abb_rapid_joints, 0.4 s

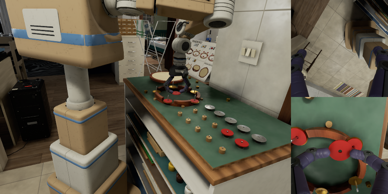R joints 80 67 -103 120 -73 -15 12, 274 -387 956, 0 0 -100, -64 77 0, 34, tips 0 -25 130, 0 26 130. L joints -10 147 23 125 -53 44 -111, 293 340 1244, 0 0 -100, 0 -100 0, 126, tips 0 75 146, 0 -74 147. Torso joints 642. Base. Camera -533 -633 1290, 81 43 -40, 47 -88 3
T_ROB_R: MoveAbsJ [80.5,66.6,-103.2,120.3,-72.6,-14.6,12.2], vmax, fine, tool0;
T_ROB_R: g_MoveTo 33.8;
T_ROB_R: Set_thumb [0.0,-24.6,130.4];
T_ROB_R: Set_index [0.0,25.8,130.5];
T_ROB_L: MoveAbsJ [-9.9,146.6,23.1,125.5,-52.5,44.3,-111.2], vmax, fine, tool0;
T_ROB_L: g_MoveTo 126.1;
T_ROB_L: Set_thumb [0.0,74.5,146.0];
T_ROB_L: Set_index [0.0,-74.1,146.6];
Set_torso [642.2];
Set_base [0.0,0.0,0.0];

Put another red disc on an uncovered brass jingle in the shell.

T_ROB_R: MoveAbsJ [86.3,41.9,-108.8,111.5,-70.6,-10.5,22.5], vmax, fine, tool0;
T_ROB_R: g_MoveTo 18.8;
T_ROB_R: Set_thumb [0.0,-17.6,127.4];
T_ROB_R: Set_index [0.0,15.8,126.5];
T_ROB_L: MoveAbsJ [-9.6,146.5,23.0,125.6,-52.6,44.4,-111.2], vmax, fine, tool0;
Set_base [0.0,0.1,0.0];
